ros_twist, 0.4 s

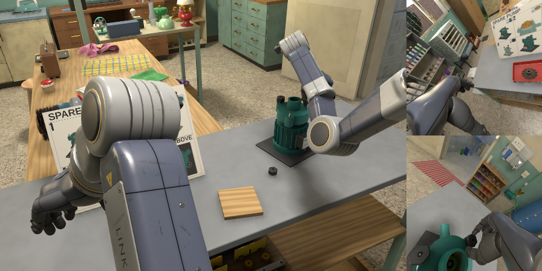R 382 -578 183, 1 0 -100, -59 -81 -1, 16, tips 15 25 124, 15 68 126, 7 44 63, -10 43 56, -22 42 51. L 513 240 329, 0 0 -100, -100 -3 0, 96, tips 15 12 123, 21 -106 124, 4 -106 125, -13 -107 122, -28 -104 102. Base. Camera 224 432 667, 42 -73 -53, -88 -47 -4

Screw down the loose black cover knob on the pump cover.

right_twist: {linear: {x: 0.001, y: 0.002, z: 0.010}, angular: {x: 0.01, y: 0.00, z: 2.07}}
right_gripper: {position: 0.018}
right_thumb: {thumb_x: 0.000, thumb_y: -0.002, thumb_z: 0.000}
right_index: {index_x: 0.000, index_y: 0.000, index_z: 0.000}
right_middle: {middle_x: 0.000, middle_y: -0.005, middle_z: 0.018}
right_ring: {ring_x: 0.001, ring_y: -0.006, ring_z: 0.015}
right_little: {little_x: -0.001, little_y: -0.002, little_z: 0.008}
left_twist: {linear: {x: -0.001, y: 0.001, z: 0.000}, angular: {x: 0.00, y: 0.00, z: 0.00}}
left_gripper: {position: 0.096}
left_thumb: {thumb_x: 0.000, thumb_y: 0.000, thumb_z: 0.000}
left_index: {index_x: 0.000, index_y: 0.000, index_z: 0.000}
left_middle: {middle_x: 0.000, middle_y: 0.000, middle_z: 0.000}
left_ring: {ring_x: 0.000, ring_y: 0.000, ring_z: 0.000}
left_little: {little_x: 0.000, little_y: 0.000, little_z: 0.000}
cmd_vel: {linear: {x: 0.000, y: 0.000}, angular: {z: 0.000}}
